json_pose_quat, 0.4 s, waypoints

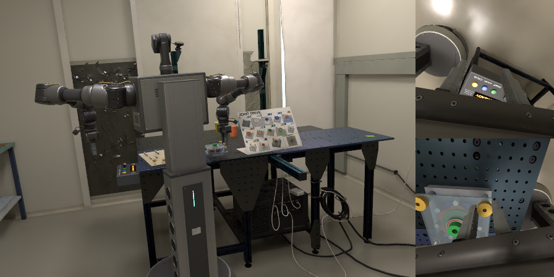R 329 -459 84, 0 0 -100, -100 -6 0, 24. L 406 364 148, -1 -1 -100, 100 0 -1, 60. Base. Camera -1589 568 574, 89 -42 -20, -44 -90 -7
{"right": {"position": [0.329, -0.459, 0.084], "rotation": [0.001, -0.728, 0.686, -0.001], "gripper": 0.024}, "left": {"position": [0.406, 0.364, 0.148], "rotation": [0.001, 0.707, 0.708, -0.008], "gripper": 0.060}, "base": [0.000, 0.000, 0.000]}

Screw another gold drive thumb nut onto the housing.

{"right": {"position": [0.329, -0.459, 0.081], "rotation": [0.002, -0.728, 0.686, -0.001], "gripper": 0.014}, "left": {"position": [0.407, 0.363, 0.148]}}
